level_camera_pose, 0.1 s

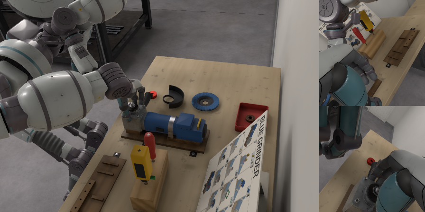R -162 709 820, 0 100 3, 33 -2 94, 67, tips 21 14 153, 34 102 154, 9 102 154. L -307 635 860, 1 100 -1, -65 2 76, 40, tips 22 -28 153, 34 -88 155, 9 -89 154. Base. Camera 817, -6 65 76, 100 9 0
R459677455500600503533498594067t500500500i500500500m500500500 L423659465501600499435502576040t500500500i500500500m500500500 B500500500

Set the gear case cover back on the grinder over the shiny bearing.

R459677455500600503533497594066t500499500i500501500m501501500 Lt500500501
